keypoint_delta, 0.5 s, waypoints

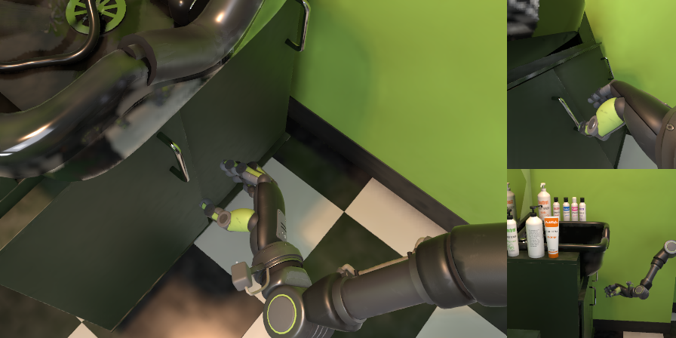R -45 683 262, -80 40 46, 48 -5 88, 44, tips 16 20 113, 25 80 114, 6 81 114, -11 81 111, -27 78 98. Camera 1259, 0 92 39, 100 0 0

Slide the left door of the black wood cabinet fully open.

R490516496494485509506492512t500500500m500501500r500500500l500503499
